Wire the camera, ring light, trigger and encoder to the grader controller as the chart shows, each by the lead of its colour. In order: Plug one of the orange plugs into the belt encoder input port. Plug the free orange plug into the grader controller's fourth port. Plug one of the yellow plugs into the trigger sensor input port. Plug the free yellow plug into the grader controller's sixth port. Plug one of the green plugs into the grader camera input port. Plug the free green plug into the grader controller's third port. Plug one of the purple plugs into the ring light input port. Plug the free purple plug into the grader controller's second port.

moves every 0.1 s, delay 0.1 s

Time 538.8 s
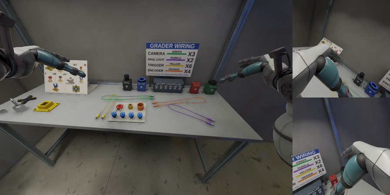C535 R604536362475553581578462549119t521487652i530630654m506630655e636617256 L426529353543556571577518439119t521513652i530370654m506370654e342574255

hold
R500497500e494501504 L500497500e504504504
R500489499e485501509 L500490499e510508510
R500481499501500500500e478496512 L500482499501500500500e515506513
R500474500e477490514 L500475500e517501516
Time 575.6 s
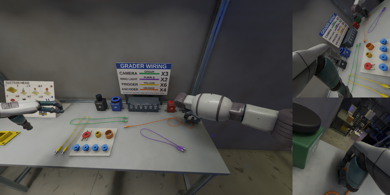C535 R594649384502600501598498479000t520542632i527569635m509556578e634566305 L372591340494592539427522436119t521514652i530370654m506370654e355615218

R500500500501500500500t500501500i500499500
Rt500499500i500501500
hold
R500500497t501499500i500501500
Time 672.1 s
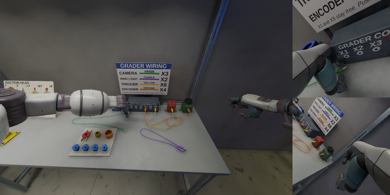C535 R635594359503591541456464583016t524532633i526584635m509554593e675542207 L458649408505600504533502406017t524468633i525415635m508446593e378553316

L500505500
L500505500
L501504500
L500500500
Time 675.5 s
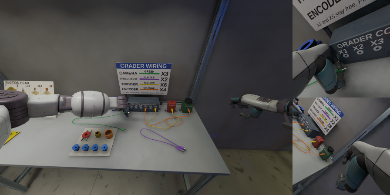C535 R635594359503591541456464583016t524532633i526584635m509554593e676542207 L458651409506600505534503406000t524458633i527431635m508446580e379554316

L500500500
L500498500
L500496496
L500495490
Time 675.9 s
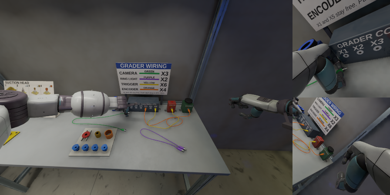C535 R635594359503591541456464583016t524532633i526584635m509554593e676542207 L458650408505600505534503406000t524458633i527431635m508445579e379554316

L498492479
L496488469e483492487
L487482464503495500500e477491482
L477479463506489500500e473493477
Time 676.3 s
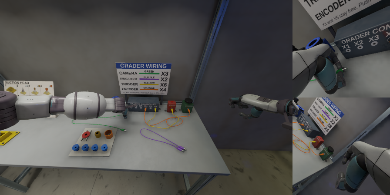C535 R635594359503591541456464583016t524532633i526584635m509554593e676542207 L457646399505600506535504406000t524458633i527431635m508445579e374553312

L469480470508484500500e476498478
L466480482510480500500e482500482
L466484489510477500500e488503487
L467486492509476499500e492503491
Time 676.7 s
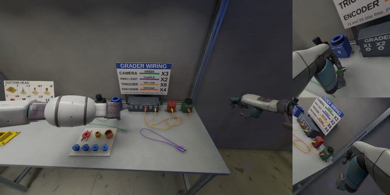C535 R635594359503591541456464583016t524532633i526584635m509554593e676542207 L444637388503598521557515419000t524458633i527431635m508445579e364551303

L467488493507475498500e494503493
L466489495505475497500e496503495
L466490499503475496500e497501497
L464496503499474495500e499502499
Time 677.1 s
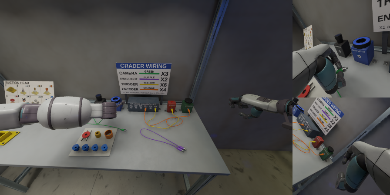C535 R635594359503591541456464583016t524532633i526584635m509554593e675542207 L429632386498595530582519446000t524458633i527431635m508445579e360552299

L464501508496474495500e502502502
L465505512493476495500e505502505
L466509514490477495500e507503508
L465509516489477495500e509503510
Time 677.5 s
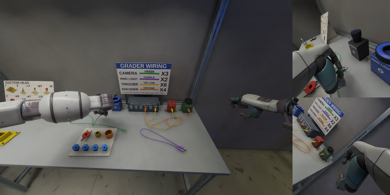C535 R635594359503591541456464583016t524532633i526584635m509554593e676542207 L414633389496597523597509478000t524458633i527431635m508445579e360553298

L467510519490480495500e512504512
L471511522490483496500e515505515
L479512523493488498500e518505517
L489512524496493499500
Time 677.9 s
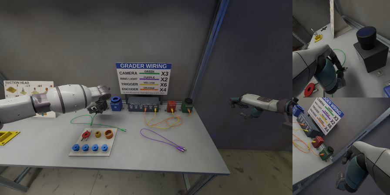C535 R635594359503591541456464583016t524532633i526584635m509554593e676542207 L401637396500600507600500505000t524458633i527431635m508445579e365555303

L496507521
L499505514
L500502507
hold
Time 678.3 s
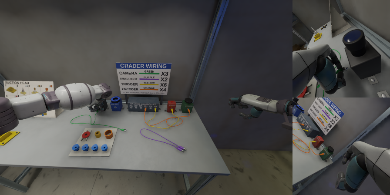C535 R635594359503591541456464583016t524532633i526584635m509554593e675542207 L399641404500600505600500509000t524458633i527431635m508445579e371557309

hold
hold
hold
L500500502
L499499504
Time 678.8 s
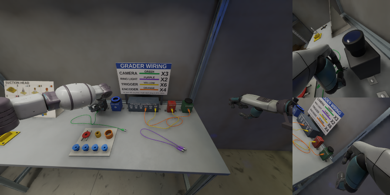C535 R635594359503591541456464583016t524532633i526584635m509554593e676542207 L399641404500600505600500509000t524458633i527431635m508445579e371557309

L498499505499501500500
L498499505
L499499504499501500500
L500499505499501501500
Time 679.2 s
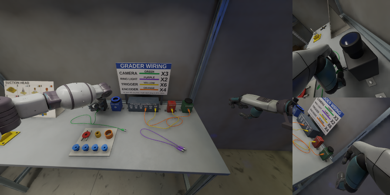C535 R635594359503591541456464583016t524532633i526584635m509554593e676542207 L398641406500600504600500508000t524458633i527431635m508445579e372557310

L500499505
L500500505
L500500505
L500500505
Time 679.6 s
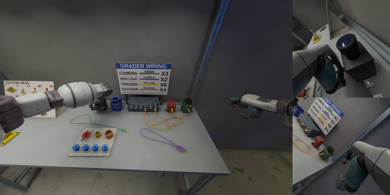C535 R635594359503591541456464583016t524532633i526584635m509554593e675542207 L398640408499600503600501507000t524458633i527431635m508445579e374557311

L500500505
L501500505
L502500506
L502500507
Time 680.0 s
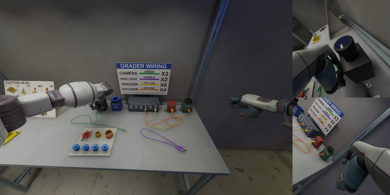C535 R635594359503591541456464583016t524532633i526584635m509554593e676542208 L398640409499600503600501508000t523458633i527431635m508445579e375558313

L502500508
L502500508
L502501508
hold
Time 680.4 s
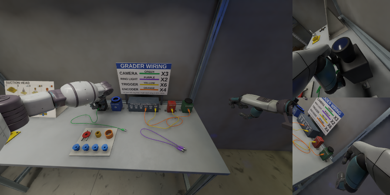C535 R635594359503591541456464583016t524532633i526584635m509554593e676542208 L398640411499600504600501508000t523458632i527431635m508445579e376558314

L502500505
hold
Lt505489495m500499500
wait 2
L502501503
L501501501
